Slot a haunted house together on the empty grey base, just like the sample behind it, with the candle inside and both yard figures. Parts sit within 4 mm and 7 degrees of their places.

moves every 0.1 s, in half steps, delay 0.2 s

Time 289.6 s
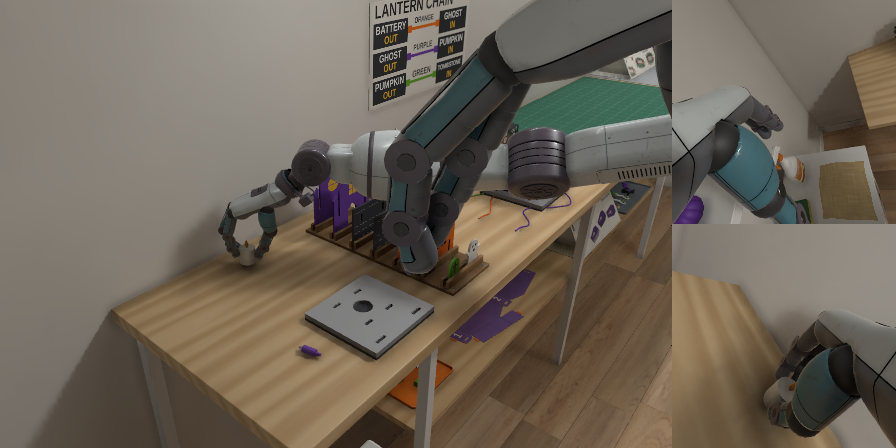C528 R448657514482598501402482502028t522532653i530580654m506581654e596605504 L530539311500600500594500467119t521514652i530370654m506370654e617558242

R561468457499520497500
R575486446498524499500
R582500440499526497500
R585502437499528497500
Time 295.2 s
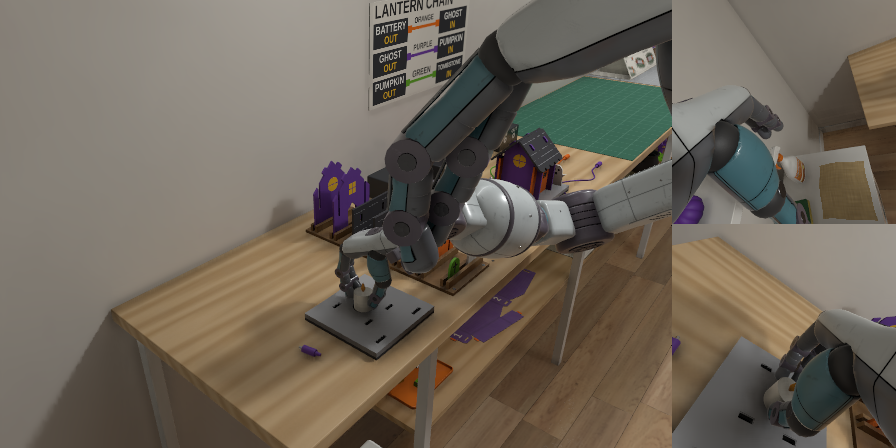C528 R511657469494600505426492566028t522532653i530580654m506581654e624641511 L530539311500600500594500467119t521514652i530370654m506370654e617558242

R500504500
R500510500
R500512500
R500512500
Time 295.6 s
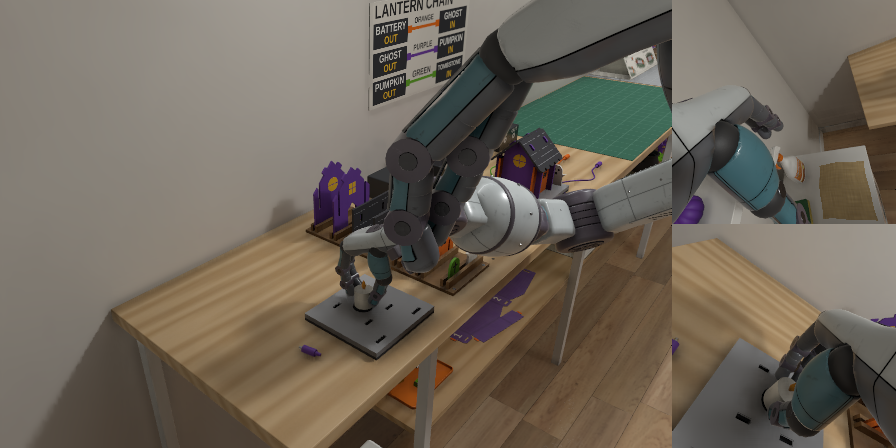C528 R511657469494600505426492566028t522532653i530580654m506581654e624642511 L530539311500600500594500467119t521514652i530370654m506370654e617558242

R500512500
R500500500
hold
hold
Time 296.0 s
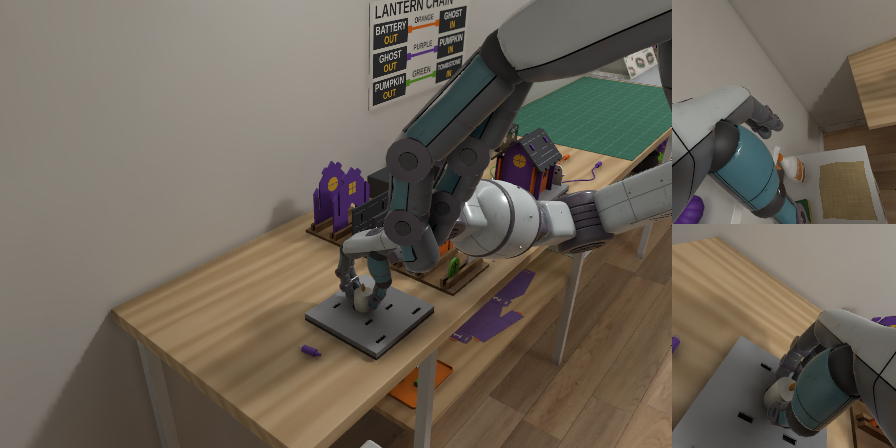C528 R511658469493600505426492566028t522532653i530580654m506581654e624642510 L531538311500600500594500467119t521514652i530370654m506370654e617558242

hold
hold
hold
R500498500
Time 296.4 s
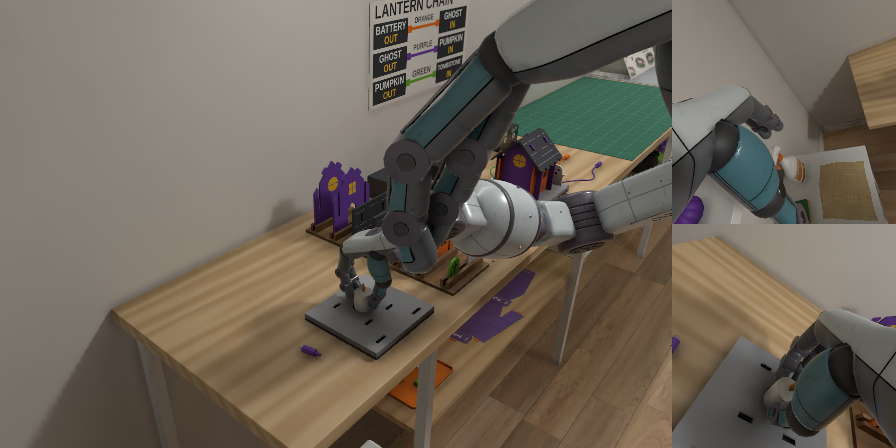C528 R511658469494600505426492566028t522532653i530580654m506581654e624642510 L530539311500600500594500467119t521514652i530370654m506370654e617558242

R500494500
R500490500
R501490498
R501496498
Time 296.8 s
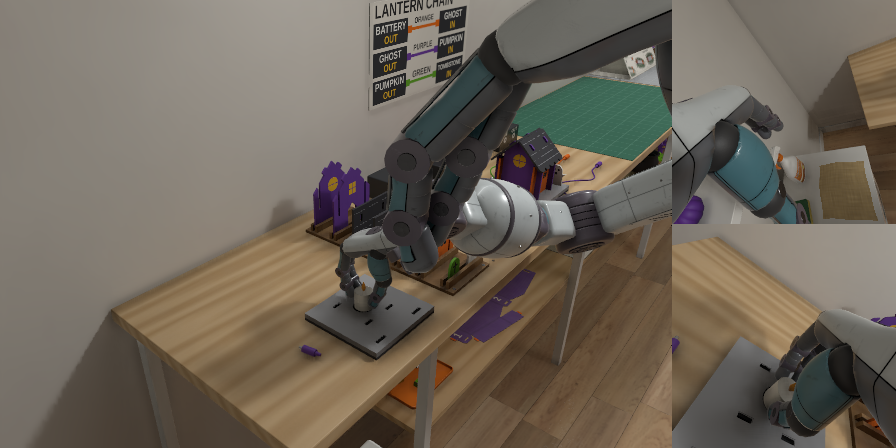C528 R511657469494600505426492566028t522532653i530580654m506581654e624642510 L530539311500600500594500467119t521514652i530370654m506370654e617558242

R500506500
R500512500
R500512500
R498512499
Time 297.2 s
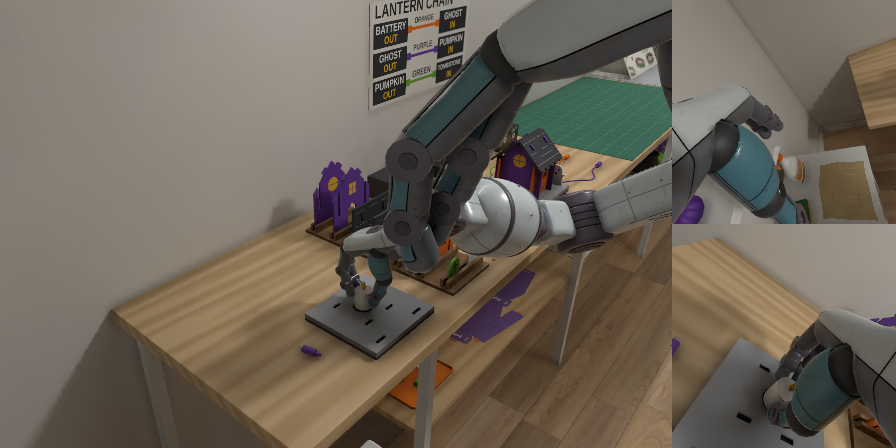C528 R511657469494600505426492566028t522532653i530580654m506581654e624642510 L530539311500600500594500467119t521514652i530370654m506370654e617558242

R500512500
R500498500t503518496i499489497
hold
hold
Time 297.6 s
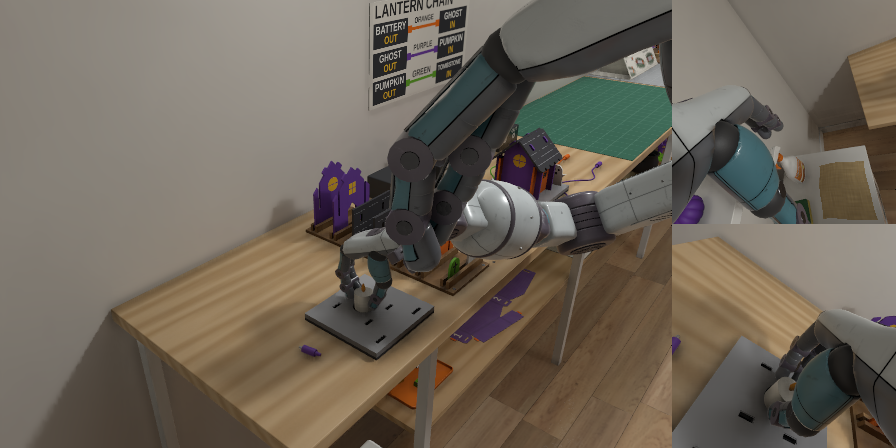C528 R511658469493600505426492566028t522532653i530580654m506581654e625642510 L531538311500600500594500467119t521514652i530370654m506370654e617558242

hold
hold
hold
R499500502
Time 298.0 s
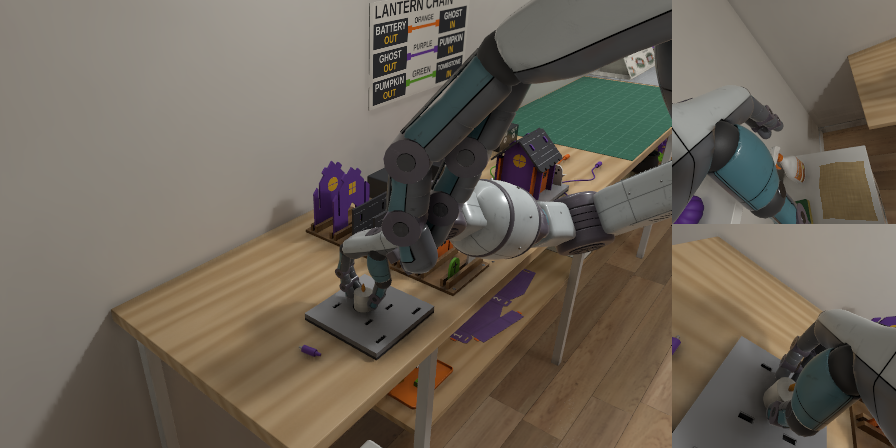C528 R511658469494600505426492566028t523532653i530580654m506580654e624642510 L530539311500600500594500467119t521514652i530370654m506370654e617558242

R500498504
R499498506
hold
R500504500
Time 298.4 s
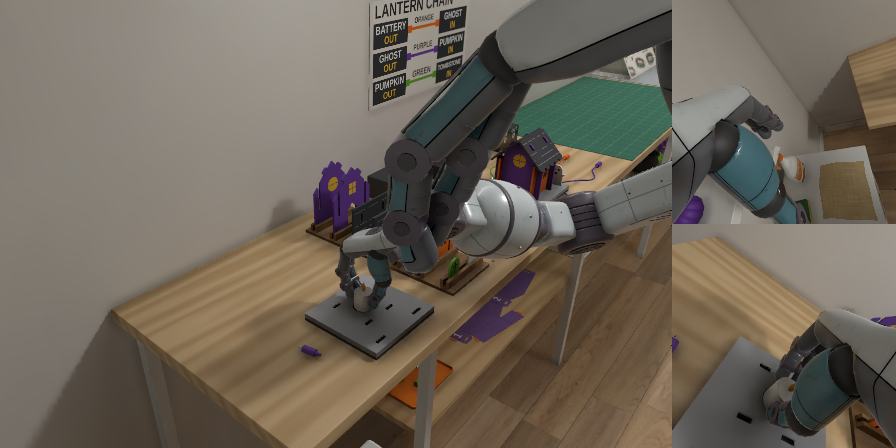C528 R511657469494600505426492566028t523532653i530580654m506580654e624642510 L530539311500600500594500467119t521514652i530370654m506370654e617558242

R500506500
R500508500
R500508500t501519495m500494498
R500512500
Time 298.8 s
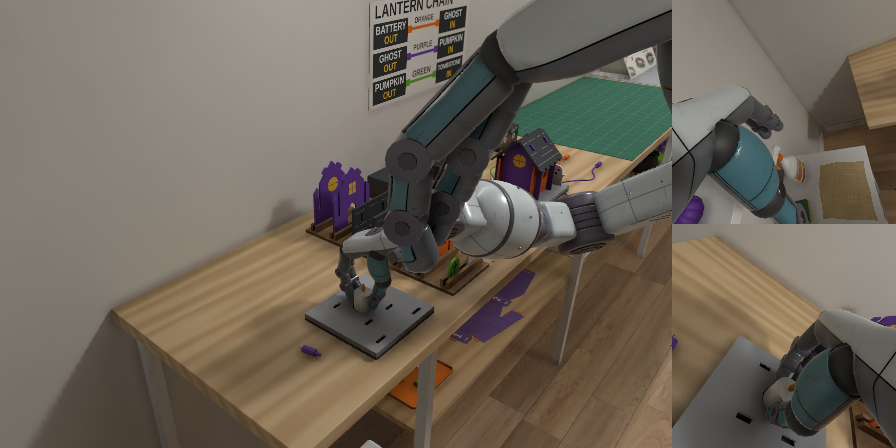C528 R510658469494600505426492566028t523532653i530580654m506580654e625643510 L530539311500600500594500467119t521514652i530370654m506370654e617558242

R500498500
hold
hold
hold
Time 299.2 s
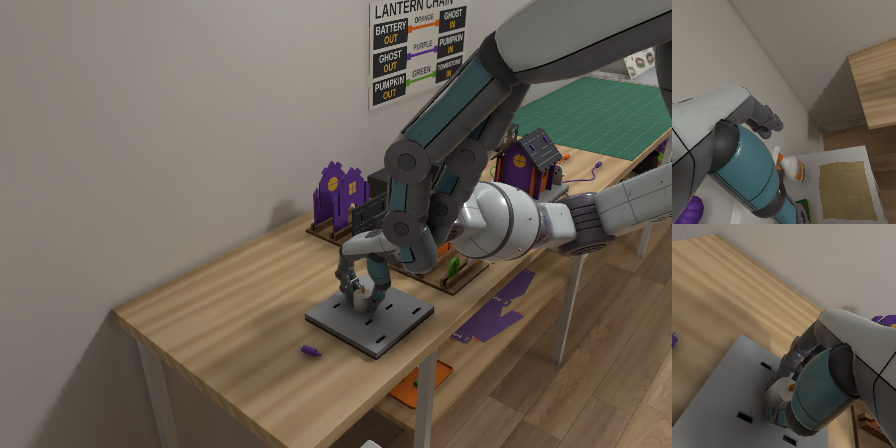C528 R510658469493600505426491566028t523532653i530580654m506580654e625643510 L530539311500600500594500467119t521514652i530370654m506370654e617558242

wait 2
Rt500518495
R500498500
R499498502
R499500502
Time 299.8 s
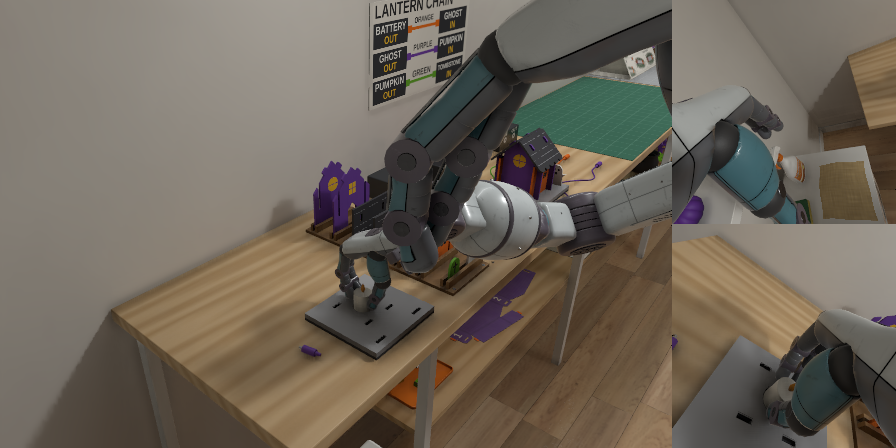C528 R510658469494600505426492566028t523532653i530580654m506581654e625643510 L530539311500600500594500467119t521514652i530370654m506370654e617558242

R500504500
R500506500
R500508500
R500510500
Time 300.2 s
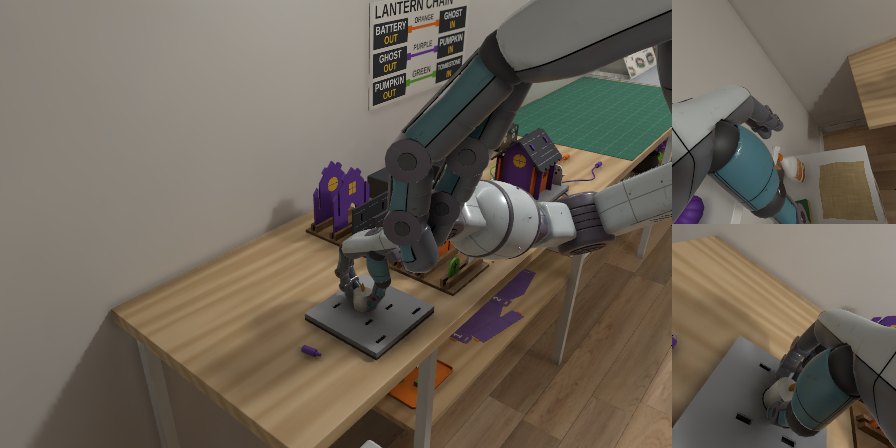C528 R510659470494600505426492566028t522532653i530580654m506581654e625643510 L530539311500600500594500467119t521514652i530370654m506370654e617558242

R500510500
R500500500
hold
hold
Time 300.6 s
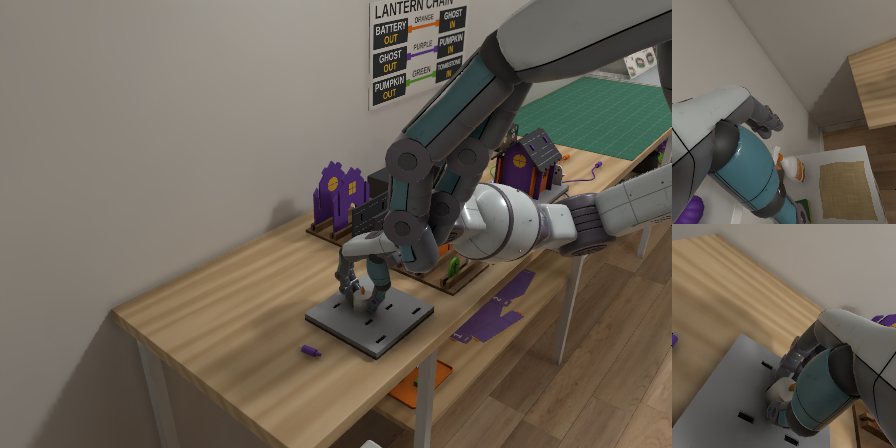C528 R510660469493600506426491566028t522532653i530580654m506580654e625643510 L531539311500600500594500467119t521514652i530370654m506370654e617558242

hold
hold
hold
Rt500517496i499490497m501494498
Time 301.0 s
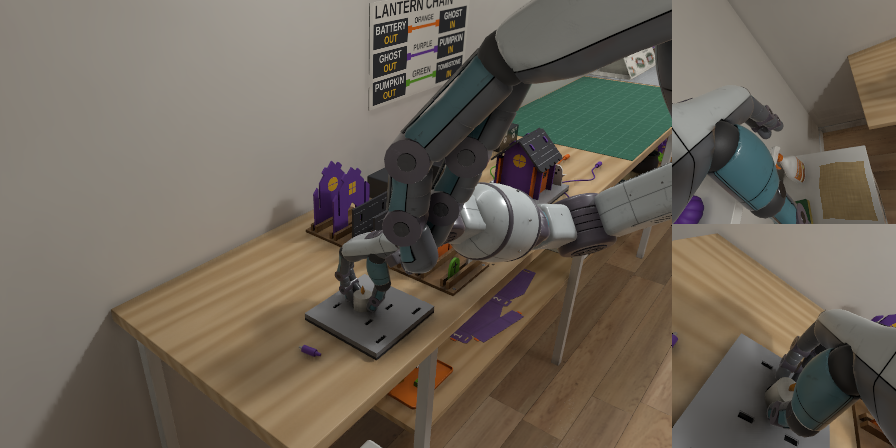C528 R510660470494600505426492566028t522532653i530580654m506581654e625643510 L530539311500600500594500467119t521514652i530370654m506370654e617558242

Rt500508499i500495499m500497499
Rt500499500i501500500m499500500
Ri500501500m500501500
hold
Rt500500499i499501500m501501500
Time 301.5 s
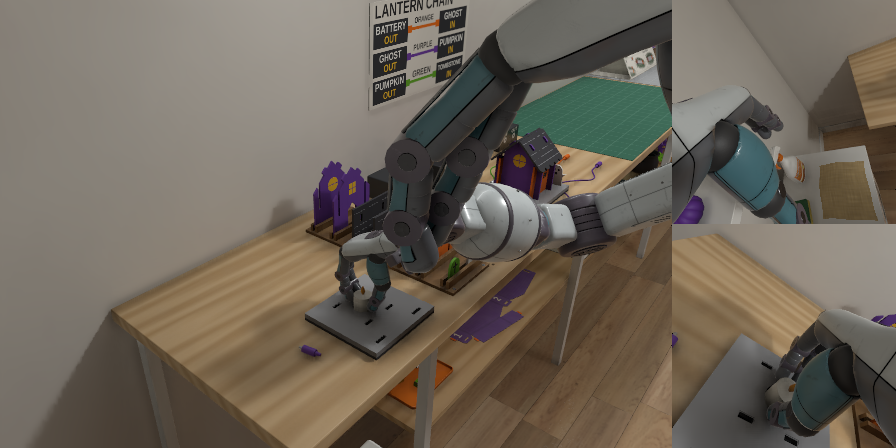C528 R510660469493600505426492566030t522531654i530580654m505581654e625643510 L530539311500600500594500467119t521514652i530370654m506370654e617558242

Rt500499500i500502500m500502500
Rt500495500i500507500m500507500
Rt500495500i500507500m500507500
Rt500498500
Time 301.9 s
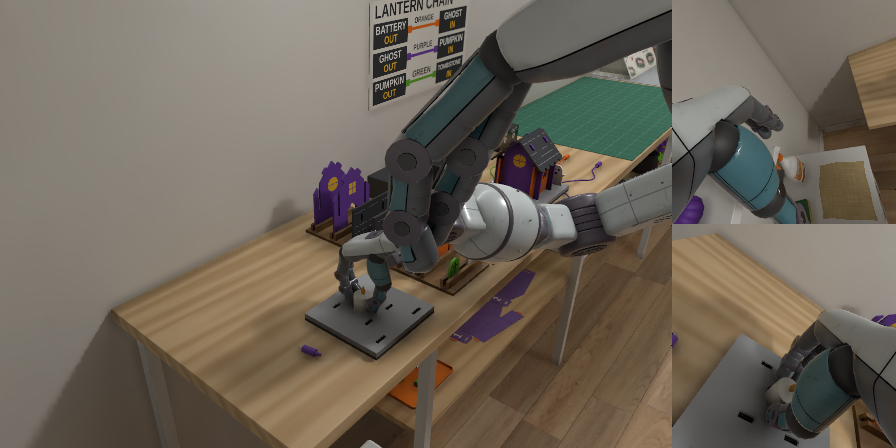C528 R510660470494600505426492566033t522529653i530582655m506583654e625643510 L530539311500600500594500467119t521514652i530370654m506370654e617558242

hold
R500486500
R500466500t499501500
R498442504
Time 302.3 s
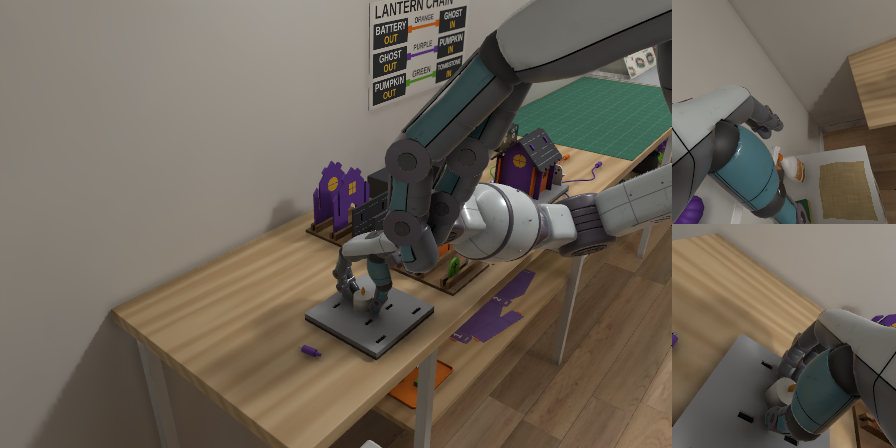C528 R510660470494600505426492566044t522526653i530589655m506590654e625643510 L530539311500600500594500467119t521514652i530370654m506370654e617558242

R495426511
R486422531e475460517
R475430552500498500500e479454528
R466440572
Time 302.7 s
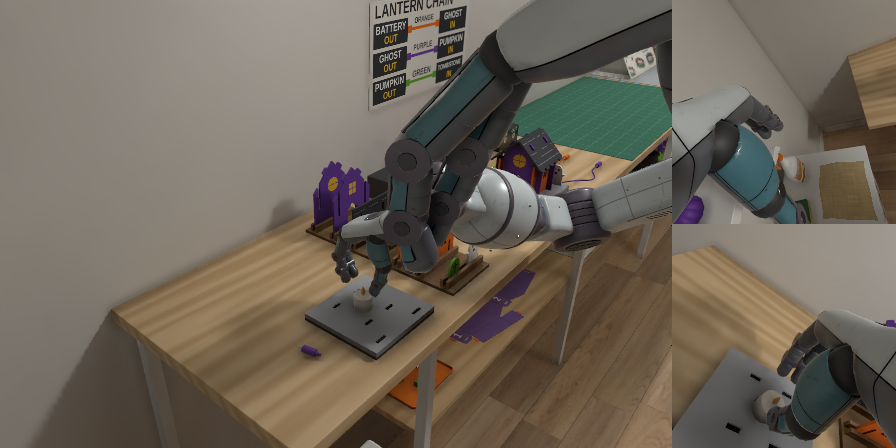C528 R510648471493600505426491566043t521526653i530589655m506590654e622640510 L530539311500600500594500467119t521514652i530370654m506370654e617558242

R462448580500498500500
R461450583500496500500
R461450581
R463452582501498503500
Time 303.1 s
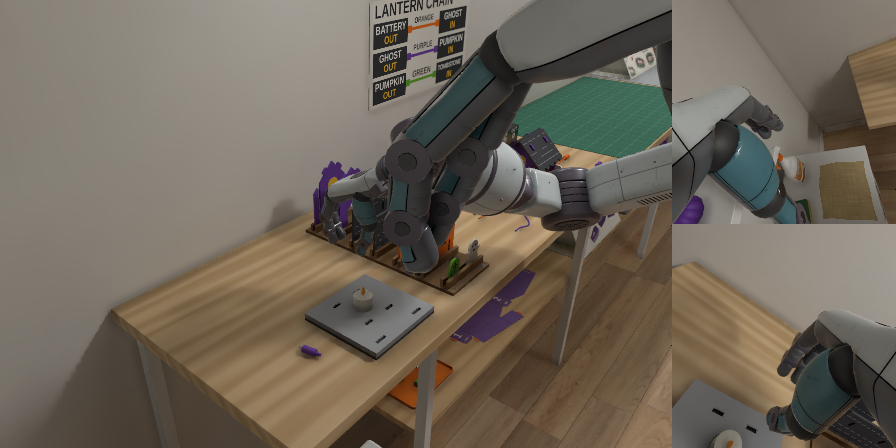C528 R502634487494600506424492565043t521526653i530589655m506590654e617628518 L530539311500600500594500467119t521514652i530370654m506370654e617558242

R463454582501498503500e494456528
R468456586501498503500
R477462591
R490478596
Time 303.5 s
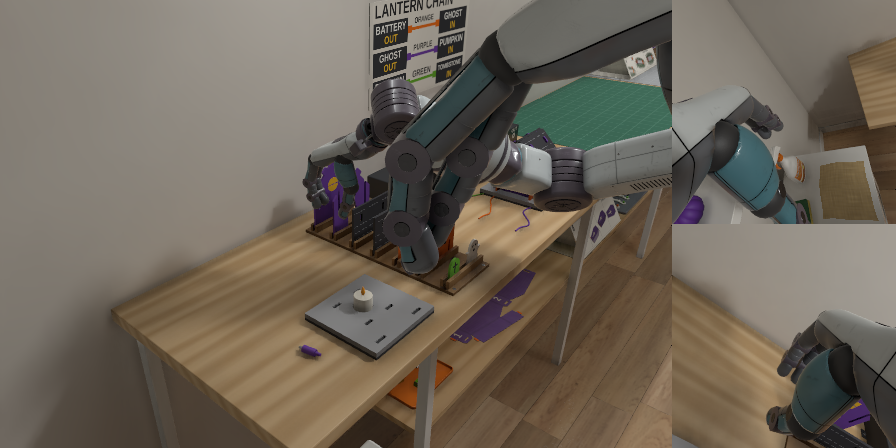C528 R493623505493600506423491563043t521526653i530589655m506590654e615618523 L530539311500600500594500467119t521514652i530370654m506370654e617558242

R503488602
R512496602e531486543
R513498602
R514498601
